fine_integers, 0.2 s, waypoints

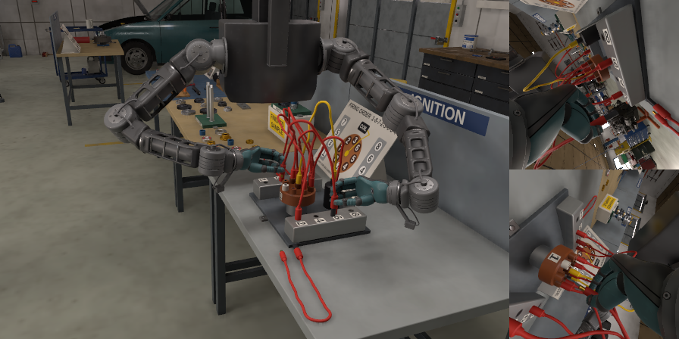R 342 -38 992, 32 93 -19, -95 33 1, 10, tips 15 36 124, 20 61 126, 4 61 124, -12 56 122. L 532 68 970, 3 -99 -16, 100 2 1, 9, tips 16 -36 123, 22 -60 125, 4 -60 124, -12 -57 122. Base. Camera 1510 -372 1500, -90 20 -39, 20 98 2
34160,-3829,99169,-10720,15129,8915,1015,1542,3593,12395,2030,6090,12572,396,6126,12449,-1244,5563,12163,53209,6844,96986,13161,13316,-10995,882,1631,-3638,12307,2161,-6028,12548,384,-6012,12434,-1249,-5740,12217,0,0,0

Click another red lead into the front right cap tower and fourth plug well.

33694,-2556,98531,-10944,14566,8917,0,1744,5775,11526,2010,4653,12073,424,5639,12257,-1239,5527,12149,52952,6929,96555,12837,13197,-11174,0,1720,-5545,11520,2013,-4721,12010,410,-5585,12268,-1218,-5524,12207,-2,-6,0
